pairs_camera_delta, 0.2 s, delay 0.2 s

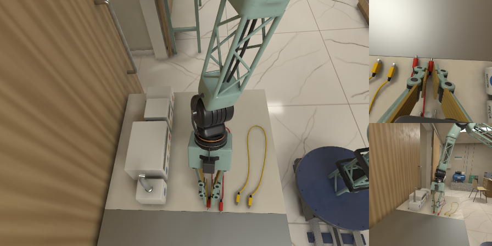R 82 246 761, 4 84 55, -98 -6 16, 11. Base. Camera 818, -11 -51 -85

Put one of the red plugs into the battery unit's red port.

position x=-9 y=-74 z=+6 rotation rx=+1.4 ry=+7.1 rz=+11.5 grip=-11 | base forward=+0 left=+0 turn_left=+0.0
